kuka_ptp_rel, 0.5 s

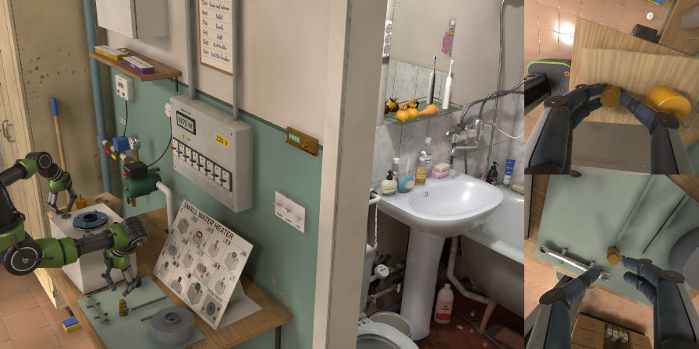R joints 7 4 82 36 -105 65, 456 -208 109, 0 0 -100, 37 -93 0, 32, tips 0 -25 146, 12 24 146, -12 24 147. L joints 14 8 88 12 -57 161, 573 323 168, 0 0 -100, 100 -4 0, 20, tips 0 18 144, 12 -19 146, -12 -19 146. Torso joints 841. Base. Camera -408 -1610 1207, 68 62 -40, 67 -74 1

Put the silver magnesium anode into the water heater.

R: GRIP(32.3)
L: PTP_REL {A1 -0.02, A2 0.25, A3 5.78, A4 -0.74, A5 -5.90, A6 1.47}
L: GRIP(5.8)
